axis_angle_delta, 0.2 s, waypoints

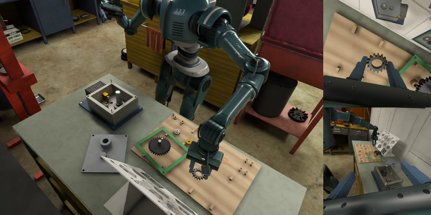R 307 -213 347, 26 93 -25, 90 -14 41, 110. L 482 573 93, 9 2 -100, 40 -91 2, 47. Base. Camera 869 782 800, -49 -54 -69, -76 65 3

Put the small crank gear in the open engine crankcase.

right position: 0.0 0.0 0.0
left position: 0.2 -1.8 2.3; rotation: 0.18 -0.30 -0.94 9.6; gripper: 4.1
